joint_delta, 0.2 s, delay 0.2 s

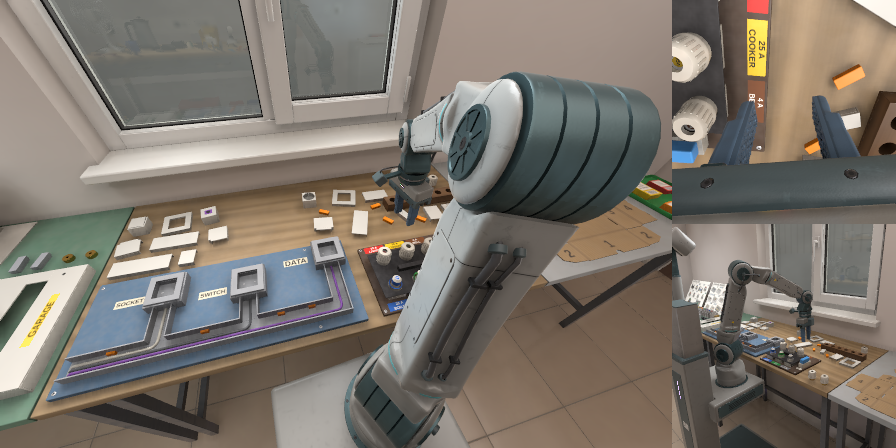R joints 66 9 41 113 -10 60 63, 416 -208 95, 0 -6 -100, 99 11 -1, 45. Torso joints 355. Base. Camera 1 125 550, 68 -22 -70, -31 -95 0

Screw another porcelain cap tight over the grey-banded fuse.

R444637467337379540551500 B500500500
